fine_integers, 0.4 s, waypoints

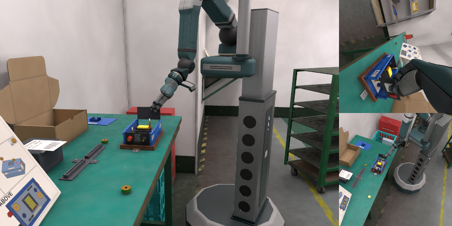R 191 485 107, 52 30 -80, -38 92 9, 3, tips 14 39 124, 21 56 125, 4 58 125. Base. Camera -440 1371 376, 52 -82 -26, -85 -53 -1
19067,48480,10687,-4556,24741,2760,256,1437,3946,12445,2053,5646,12502,405,5758,12539,0,0,0

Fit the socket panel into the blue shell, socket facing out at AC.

19056,48418,9912,-4550,24727,2754,0,1537,5146,12045,2036,4893,12215,440,5350,12366,-2,0,0
